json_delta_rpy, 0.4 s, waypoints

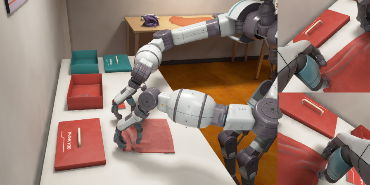R 822 -79 40, -17 3 -99, 96 -24 -17, 42, tips 21 27 153, 30 89 155, 6 89 155. L 863 135 38, -16 5 -99, -94 30 16, 42, tips 21 -27 153, 30 -89 154, 5 -90 154. Base. Camera 1150 1022 789, -30 -83 -47, -94 33 2

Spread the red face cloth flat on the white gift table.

{"right": {"position": {"x": -2.1, "y": 1.1, "z": -13.6}, "thumb": {"thumb_x": 0.0, "thumb_y": -0.1, "thumb_z": 0.0}, "index": {"index_x": 0.0, "index_y": -0.6, "index_z": 0.0}, "middle": {"middle_x": 0.0, "middle_y": 0.1, "middle_z": 0.0}}, "left": {"position": {"x": 2.8, "y": -0.3, "z": -11.3}, "rotation": {"roll": 0.0, "pitch": -0.1, "yaw": 0.0}, "thumb": {"thumb_x": 0.1, "thumb_y": 0.1, "thumb_z": 0.0}, "index": {"index_x": 0.0, "index_y": -0.1, "index_z": 0.0}, "middle": {"middle_x": 0.0, "middle_y": -0.2, "middle_z": 0.0}}}
